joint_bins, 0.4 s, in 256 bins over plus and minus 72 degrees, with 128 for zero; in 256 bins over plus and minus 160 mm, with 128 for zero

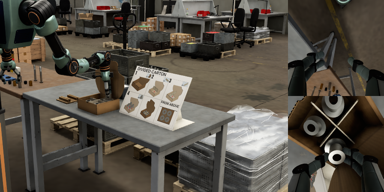R joints 24 1 73 -3 -90 -31, 576 -256 918, 11 -6 -99, 85 52 7, 29, tips 0 -23 145, 12 23 147, -12 23 147. L joints -20 26 126 14 -93 -28, 359 341 960, 21 14 -97, -74 67 -7, 55, tips 0 37 145, 12 -35 147, -12 -35 146. Torso joints 875. Base. Camera -1254 -1552 1548, 83 48 -28, 50 -87 1

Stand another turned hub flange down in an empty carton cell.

129 128 114 128 141 129 27 128 128 128 128 128 128 128 128 128 128 128 128 128 128 128 113 128 128 128 128 128 128 128 128 128 128 128 128 128
